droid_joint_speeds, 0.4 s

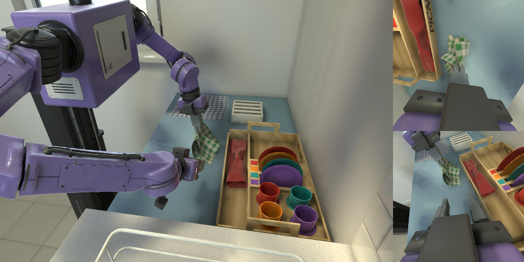R joints 71 84 76 120 -27 -39 -82, 394 -189 957, 15 83 -53, 98 -18 0, 48. L joints 41 28 111 122 -96 -129 23, 375 40 927, 20 0 -98, -96 18 -20, 3. Torso joints 843. Base. Camera 512 -716 1405, -16 83 -54, 98 18 -2

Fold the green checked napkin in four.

[0.01, 0.00, 0.00, 0.01, 0.00, 0.00, 0.01, 0.49, -0.23, 0.09, -0.26, 0.20, -0.59, 0.15, 0.14, 0.96, -0.003, 0.000, 0.000, 0.000]
